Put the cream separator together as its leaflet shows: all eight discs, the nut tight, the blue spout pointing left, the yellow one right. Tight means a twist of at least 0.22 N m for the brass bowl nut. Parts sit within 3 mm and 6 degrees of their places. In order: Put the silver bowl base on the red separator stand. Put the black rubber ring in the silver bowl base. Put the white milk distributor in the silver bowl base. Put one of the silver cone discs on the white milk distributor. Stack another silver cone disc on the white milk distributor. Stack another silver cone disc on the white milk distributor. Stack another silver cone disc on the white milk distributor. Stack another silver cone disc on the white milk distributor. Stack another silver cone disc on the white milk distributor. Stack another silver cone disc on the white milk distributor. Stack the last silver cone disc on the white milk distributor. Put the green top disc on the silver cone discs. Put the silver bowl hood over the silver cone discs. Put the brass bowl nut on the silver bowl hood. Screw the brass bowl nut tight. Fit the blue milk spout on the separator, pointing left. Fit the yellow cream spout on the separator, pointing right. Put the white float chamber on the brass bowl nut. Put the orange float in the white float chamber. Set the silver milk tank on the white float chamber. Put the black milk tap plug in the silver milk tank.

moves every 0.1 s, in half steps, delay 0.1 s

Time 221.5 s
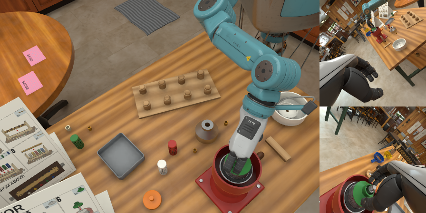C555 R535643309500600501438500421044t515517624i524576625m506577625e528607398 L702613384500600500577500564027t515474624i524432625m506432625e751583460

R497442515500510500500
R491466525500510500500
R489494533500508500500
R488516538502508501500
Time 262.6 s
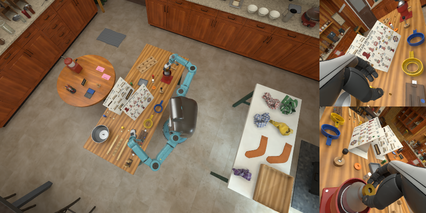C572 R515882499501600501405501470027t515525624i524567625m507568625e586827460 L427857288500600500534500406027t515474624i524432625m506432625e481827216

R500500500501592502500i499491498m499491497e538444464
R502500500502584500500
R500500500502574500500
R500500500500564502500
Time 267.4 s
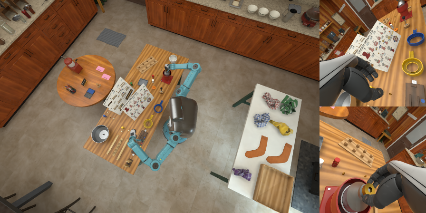C572 R515882499500600500457500590026t515527624i524567626m506567625e589806452 L426857288500600500534500406027t515474624i524432625m506432625e481827216

R500500500502586500500t501510498i499495499m500495499e458534537
R500500500502550500500t500501500i500499500m500499500
R500500500500498500500t500499500i500501500m500501500
R500500500498444500500t500499500i500502500m500502500
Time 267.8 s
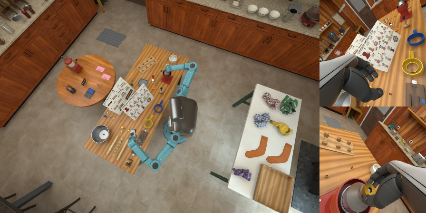C572 R514882499500600501502499600028t515525625i524568626m506568626e582811458 L426857288500600500534500406027t515474624i524432625m506432625e481827216

R500500498499414498500t500499500i500503500m500502500
R502500499498410500500t500498500i500503500m500502500
R502502500498416500500t500495500i500504500m500504500
R500500502500424502500t500496500
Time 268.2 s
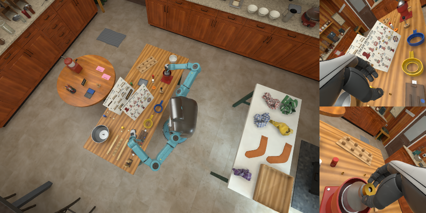C572 R515882499501600500448501585033t515523625i524571626m506571626e589806453 L427857287500600500534500406027t515474624i524432625m506432625e481827216

R500498502500434502500t500498500
R501498502502440500500e522542502
R500500502502438500500
R500500500500430500500
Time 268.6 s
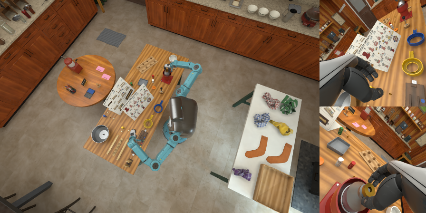C572 R515882499501600501414500552038t515520625i524573626m506574626e592807451 L426857287501600500534500406027t515474624i524432625m506432625e481827216

R500500500498424500500
R498500500498414500500
R498500500500404500500
R498500500500396500500t500506500i500493500m500494500
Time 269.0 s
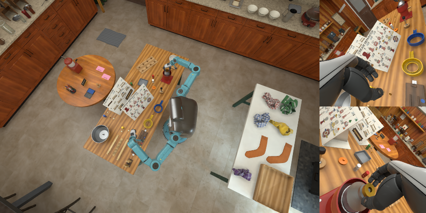C572 R515882499500600500400500497038t515520625i524574626m506574626e592823455 L427857287500600500534500406027t515474624i524432625m506432625e481828216

R500502500500392498500
R500500500500412498500t500506500i500493500m500494500
R500500500500454498500t500501500i500495500m500494500
R502502499500508498500t500507499i499495499m500497499
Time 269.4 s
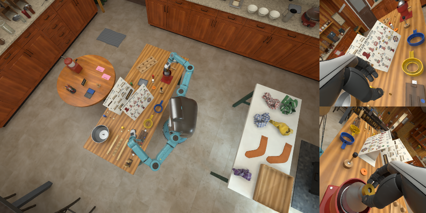C572 R514882499500600500423500436029t515524625i524567626m506568626e577830464 L426857288501600500534500406027t515474624i524432625m506432625e481828216

R502502500500560498500t501514496i499493497m500494497
R502502500500594498500t502521494i499492497m500493496
R502502500500606500500
R502500500502602500500t503519495i498490498m500491497e567458455
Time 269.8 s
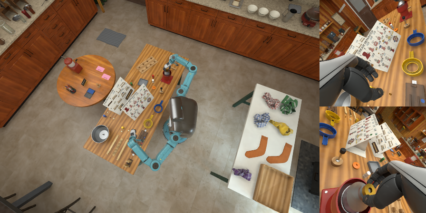C572 R514882499501600500403501476026t514526624i525566625m506567625e585827460 L427857288500600500534500406027t515474624i524432625m506432625e481828216

R502500500502594500500
R500500500502586500500
R500500500501576502500
R500500500501566502500
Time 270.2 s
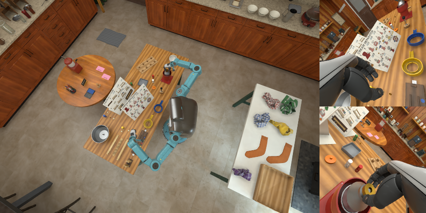C572 R515882499501600500409501541025t515526624i524566626m507567625e594816453 L426857287500600500534500406027t515474624i524432625m506432625e481827216

R500500498500560500500e479446493
R500500498500562500500
R500502500500570500500e488500507
R500500500500576500500
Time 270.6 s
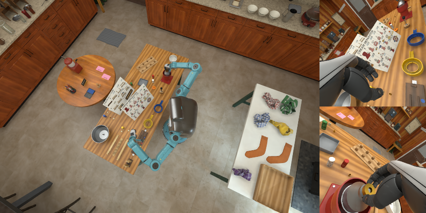C572 R515882499501600500436500577025t515526624i524566626m507567625e590804451 L426857288500600500534500406027t515474624i524432625m506432625e481827216

R500500500502586500500
R500500500502596500500
R500500500502578500500
R500500500500538500500
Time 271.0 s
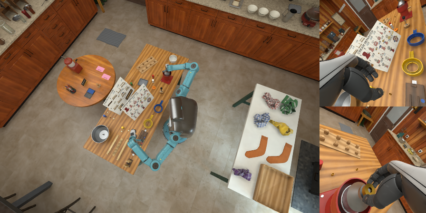C572 R514882499500600500493500600025t515526624i524566626m507567625e584808456 L426857288500600500534500406027t515474624i524432625m506432625e481828216

hold
hold
R500500500500500498500
hold
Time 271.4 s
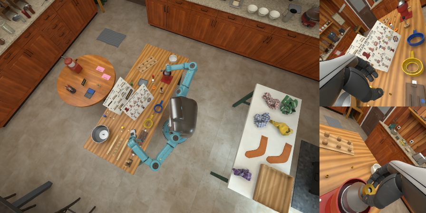C572 R514882499500600500503500600025t515526624i524566626m507567625e582810458 L426857288500600500534500406027t515474624i524432625m506432625e481828216

hold
R500500500500502500500t502513497i499492498m500494498
R500500500498496500500t501504499i500498499m500498499
R500500500498460500500t500499500i500501500m500501500
R502500499500422500500t500499500i500502500m500501500
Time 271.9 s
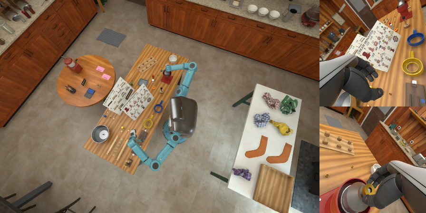C572 R514882499501600500499500600027t515525624i525567626m507568625e581810458 L426857288501600500534500406027t515474624i524432625m506432625e481828216

R502500499500408502500t499499500i500502500m500502500
R500500498498412501500t499498500i500502500m500503500
R500500500498422500500t500495500i499507500m500506500
R500500500500432500500t500496500m500504500
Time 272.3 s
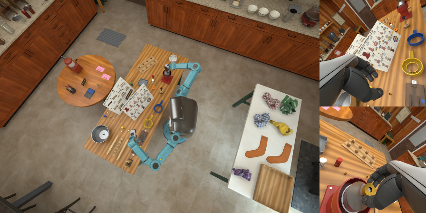C572 R514883499501600499440501580032t515523625i525570626m506571625e588804452 L427857288500600500534500406027t515474624i524432625m506432625e481828216

R501498502501440502500t500498500i499503500m500502500e518526501
R501498504501442502500e533566506
R500500502500436500500
R498502500500426500500
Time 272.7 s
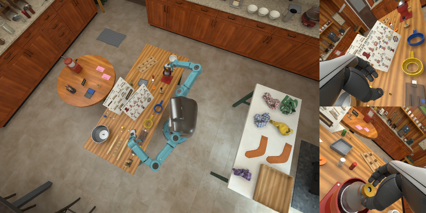C572 R515882499500600500412500547039t515520625i524574626m507574625e592809451 L427857287500600500534500406027t515474624i524432625m506432625e481828216

R499500498500420500500
R499500498500408500500
R500500500500398498500t500503500i500495500m500497500
R500502500500392498500t500506500i500493500m500492500
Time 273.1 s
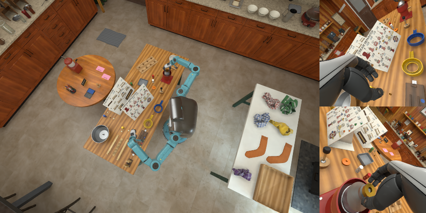C572 R515882499500600500401500487039t515520625i524574626m506574625e591824456 L427857287500600500534500406027t515474624i524432625m506432625e481828216

R498500500500398500500t500506500i500493499m500495500
R498500500500434500500t500505500i500493499m500494500
R500500500500480498500t500503499i500497499m500499499
R504502501501536496500t501510498i499495499m500495498
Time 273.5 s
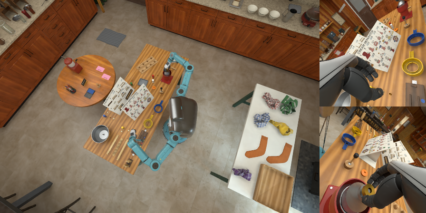C572 R514882499499600500424499435028t515524625i524567626m506568626e576830464 L426857288501600500534500406027t515474624i524432625m506432625e481828216

R504502501500580498500t501517495i499493498m500493497
R502502500500602500500t502519495i499491498m499491497
R502502500500606500500t502519495i499490498
R500500500500598500500
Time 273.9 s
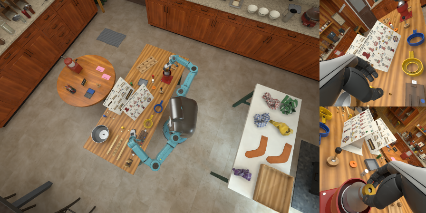C572 R514882499501600500401501485026t515526624i524566625m506567625e587826459 L427857287500600500534500406027t515474624i524432625m506432625e481828216

R502500500502590500500m500491497
R502500500502580500500e506424475
R502500500502570500500
R500500500500562500500e473432491
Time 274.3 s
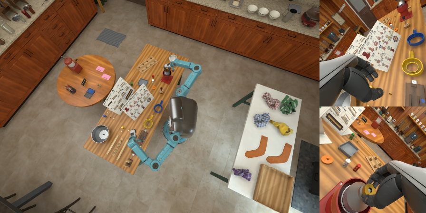C572 R515882499501600500411501546025t515526624i525566626m506567625e593813452 L426857287500600500534500406027t515474624i524432625m506432625e481828216

R500502498500560500500e483462496
R500502498500568500500e501510504
R500502500500578500500
R500500500502590500500
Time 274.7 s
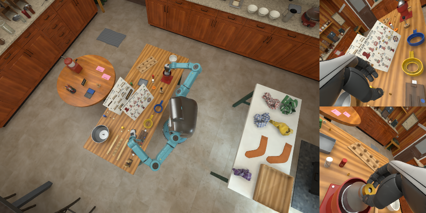C572 R514882499501600499442501581025t514526624i525566626m506567625e590806451 L426857288500600500534500406027t515474624i524432625m506432625e481828216

R500502500502598500500
R500500500502588500500t502511497i499494498m500495498
R500500500500554498500t500502500i500499500m500499500
R500500500500504498500t500499500i500501500m500501500
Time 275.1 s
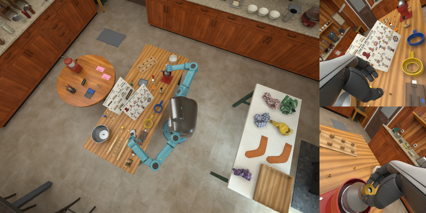C572 R514882499499600500501500600026t515526624i525566626m506567625e584811457 L426857288501600500534500406027t515474624i524432625m506432625e481828216

R500500498500448500500t500499500i500502500m500501500
R502500499500414500500t500499500i500502500m500502500
R502500499498408500500t500498500i500503500m500503500
R500502500498414500500t500495500i499507500m500505500
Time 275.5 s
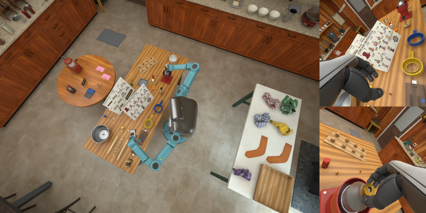C572 R515883499501600500463500593031t515523625i525569626m506569625e587808454 L427857287500600500534500406027t515474624i524432625m506432625e481828216

R498500500500422500500t500497500i499506499m500503500
R500498502501432502500i499503499
R501498504501440502500e522536502
R501498504500440500500t501500500i500499500e529570509
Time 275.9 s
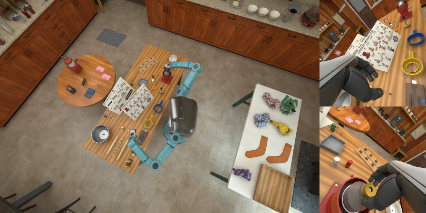C572 R515883499501600500421500561038t514520625i524575625m506573625e590805451 L426857287501600500534500406027t515474624i524432625m506432625e481828216

R500500500500432500500
R499502498500424500500
R499500498500416500500
R498500500500404500500
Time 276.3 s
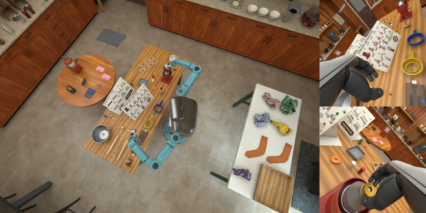C572 R515883499500600500401500516038t515520625i524574625m506573625e594819453 L427857288501600500534500406027t515474624i524432625m506432625e481827216

R500500500500394500500t500505500i500496500m500496500
R500500500500392498500i500490500m500495500
R500500500500410498500t500505500i500490500m500495500
R498502500500450498500t500505500i500495500m500495500
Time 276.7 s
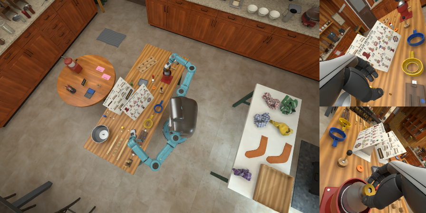C572 R514882499499600500416500445030t515524625i524568625m506569625e582829462 L426857288500600500534500406027t515474624i524432625m506432625e481827216

R500502500500502498500t500501500i500499500m500499500
R504502501500556498500t500507498i499498499m500498499
R504502501500590498500t501514496i499494498m500495497
R502502500500604500500t502520494i498491497m500492496
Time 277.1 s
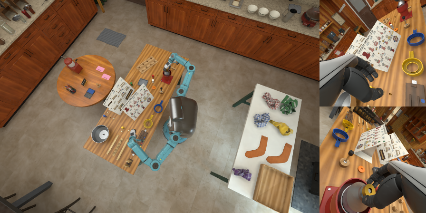C572 R514883499500600500410500456028t515524624i524566625m506568625e580829462 L426857288500600500534500406027t515474624i524432625m506432625e481827216

R500500500500604500500t502518495
R500500500502596500500i498490498m500491498e545448462
R501500502502586500500
R502500500501576502500
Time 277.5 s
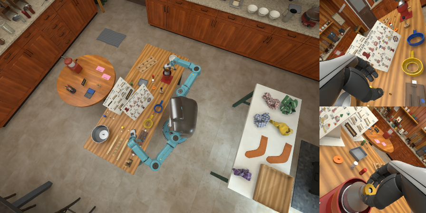C572 R514883499501600500403501526026t515526624i524566625m506568625e593820454 L426857287500600500534500406027t515474624i524432625m506432625e481827216

R502500500501568502500
R500500498500562500500e477440492
R500500498498562500500
R500502500500568500500e488496507
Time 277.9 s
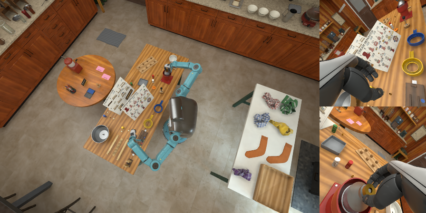C572 R514883499500600500427501568026t514526624i524566626m506568625e591806451 L426857288500600500534500406027t515474624i524432625m506432625e481828216

R500502500502576499500
R500500500502586499500
R501500502500596500500t503517496
R502500500500580500500
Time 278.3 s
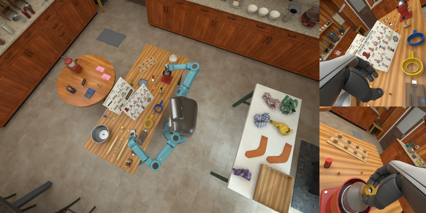C572 R514883499500600500476500597026t515526624i524566626m506568625e587807454 L426857288500600500534500406027t515474624i524432625m506432625e481828216

R500500500500542498500
Rt503515496i499492497m499493497
R502500499500500500500
hold
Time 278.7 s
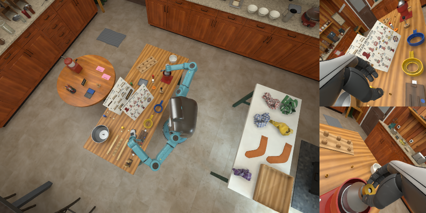C572 R514883499500600500503500600026t516526624i524566625m506567625e581810458 L426857288500600500534500406027t515474624i524432625m506432625e481828216

Rt501516496i498491498
Rt501513497i499493498m500495498
R500500500500502500500t500504499i500497499m500498499
R500500500500496500500t500499500i500501500m500501500
R500500500500460500500t500499500m500501500
R500500500500420500500t500498500i500502500m500502500
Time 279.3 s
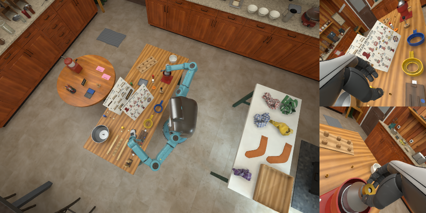C572 R514883499500600500502500600028t516525624i525567625m505568625e582810458 L426857288500600500534500406027t515474624i524432625m506432625e481828216

R500500498500408500500t500498500i500502500m500502500
R500500498498414500500t500496500i500504500m500504500
R500500500498422500500i500504500m500503500
R500498502500432502500t500498500i500502500
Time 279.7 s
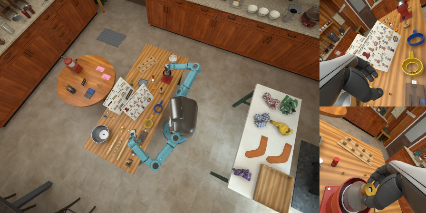C572 R515883499501600499447501584033t516522624i525570625m505571625e588804452 L427857287500600500534500406027t515474624i524432625m506432625e481828216

R501496504501440502500i500502500e521526499
R501498502501442502500t499500500e533566506
R500502500500434500500i499501500m501501500
R500502500500426498500
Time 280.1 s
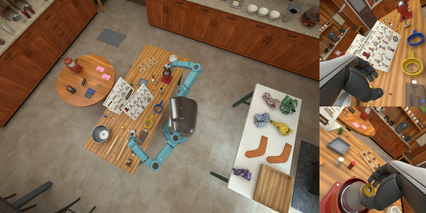C572 R515883499500600500415500552037t516520624i525573625m505572625e592809451 L426857287500600500534500406027t515474624i524432625m506432625e481827216

R498500500500420500500
R498500500500410500500
R498500500500398500500t500503500i500497500m500498500
R498500500500392500500t500505500i500495500m500493500
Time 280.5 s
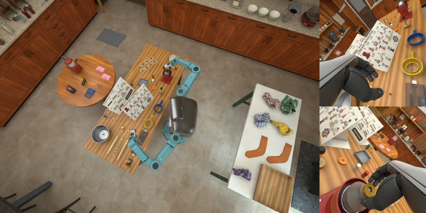C572 R515883499500600500400500497038t516520624i524573625m506573625e591824456 L427857287501600500534500406027t515474624i524432625m506432625e481827216

R498500500500396500500t500505500i500495500m500490500
R500500500500434498500t499505500i500495500m500495500
R500502500500480498500t499499500i500495500m500501500
R504502499501536496500t499504499i500499499m500498499
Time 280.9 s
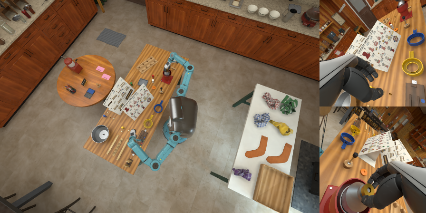C572 R514882499499600500423499436029t516523625i524568626m506567626e576830464 L426857288501600500534500406027t515474624i524432625m506432625e481827216

R504502501500580498500t500511498i499497499m500494498
R502502500500602500500t502516496i499495498m500492497
R502500500500606500500t503516496i499493498m500492497
R500500500500598500500t503517496i499492498m499491497
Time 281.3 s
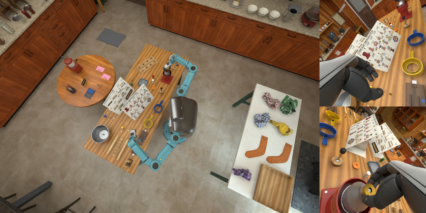C572 R514883499501600500403500476027t514525624i524567625m507567625e587827459 L427857288500600500534500406027t515474624i524432625m506432625e481827216

R500500500502590500500m499490497e529438468
R502500500502582500500t502517495
R502500500501570502500
R500500498500562502500
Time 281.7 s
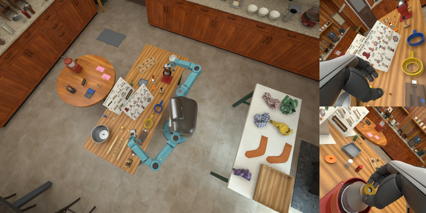C572 R515883499501600500409501541026t516526624i524567625m506567625e593814452 L427857287500600500534500406027t515474624i524432625m506432625e481828216

R499500498500558500500e483460496
R499502498500566500500e500514506
R500500498500578500500
R500500500502590500500
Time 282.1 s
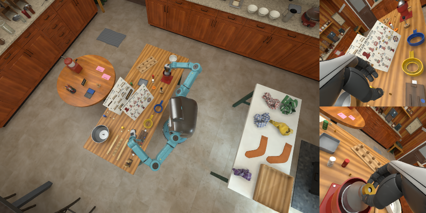C572 R515883499501600499436501577026t515526624i524567625m506567625e591806451 L426857288500600500534500406027t515474624i524432625m506432625e481827216

R498500500502598499500
R498500500502588500500t501510498i499495499m500494498
R500500500500554500500t500502500i500499500m500499500
R500500500500504498500t500499500i500501500m500501500
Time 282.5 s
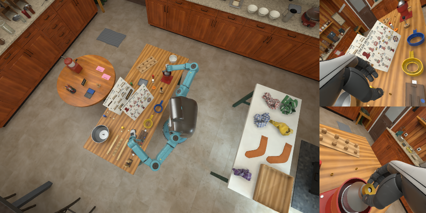C572 R514883499500600500495500600026t515526624i524567625m506567625e584811457 L426857288501600500534500406027t515474624i524432625m506432625e481827216

R500500498500448498500t500499500i500502500m500502500
R500500498500414500500t500499500i500503500m500502500
R500500498498410500500t500498500i500503500m500502500
R500500500498414500500t500496500i500504500m500504500
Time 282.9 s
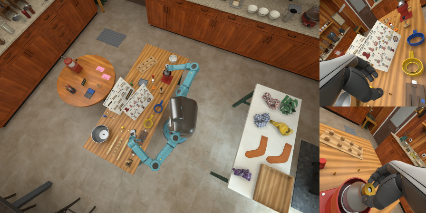C572 R514883499500600500471500596031t516524624i524570625m506569626e587809454 L427857288500600500534500406027t515474624i524432625m506432625e481827216

R500500500500424500500t500497500i500502500m500503500
R501498502501434502500
R503498503500440502500m500501500e520536501
R501500502500438500500e529572507
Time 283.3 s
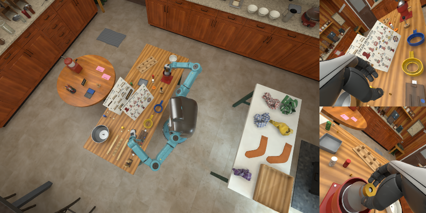C572 R515883499501600500425501566037t515521624i524573625m506573626e590805451 L426857287501600500534500406027t515474624i524432625m506432625e481827216

R498502500500430500500
R498502500500424500500
R498500500500416500500
R499500498500404500500m501500499
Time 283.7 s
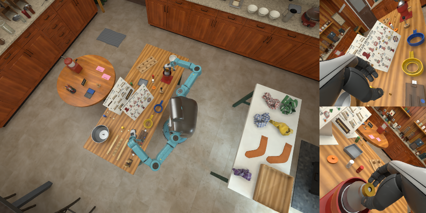C572 R515883499500600500403500523037t515521624i524573625m506573626e594820453 L427857288500600500534500406027t515474624i524432625m506432625e481828216

R498500500500396500500t500505500i500496500m501495499
R500500500500392498500i500495500
R500500500500408498500t500505500i500495500m500495500
R500500500500450498500t500501500i500495500m500496500
